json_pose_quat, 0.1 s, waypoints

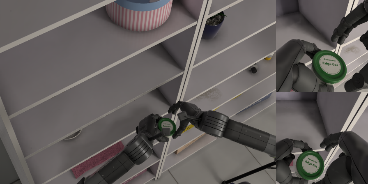R 494 156 123, -16 40 -90, 97 24 -7, 82, tips 15 -2 125, 24 95 125, 6 96 125, -10 40 66, -21 39 60. L 485 187 67, 30 -55 -78, -88 -48 0, 54, tips 14 -12 124, 23 -81 125, 7 -82 125, -10 -43 56, -22 -42 51. Camera -247 221 1539, 51 5 -86, 20 -98 6
{"right": {"position": [0.494, 0.156, 0.123], "rotation": [0.191, -0.607, -0.764, -0.108], "gripper": 0.082, "thumb": [0.015, -0.002, 0.125], "index": [0.024, 0.095, 0.125], "middle": [0.006, 0.096, 0.125], "ring": [-0.010, 0.040, 0.066], "little": [-0.021, 0.039, 0.060]}, "left": {"position": [0.485, 0.187, 0.067], "rotation": [0.172, 0.812, -0.479, 0.288], "gripper": 0.054, "thumb": [0.014, -0.012, 0.124], "index": [0.023, -0.081, 0.125], "middle": [0.007, -0.082, 0.125], "ring": [-0.010, -0.043, 0.056], "little": [-0.022, -0.042, 0.051]}}

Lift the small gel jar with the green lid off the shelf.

{"right": {"position": [0.494, 0.165, 0.114], "thumb": [0.015, -0.002, 0.124], "index": [0.024, 0.095, 0.126], "little": [-0.021, 0.039, 0.059]}, "left": {"position": [0.486, 0.188, 0.067], "gripper": 0.040, "thumb": [0.020, -0.066, 0.103], "index": [0.022, -0.052, 0.118], "middle": [0.005, -0.053, 0.115], "little": [-0.021, -0.041, 0.051]}}
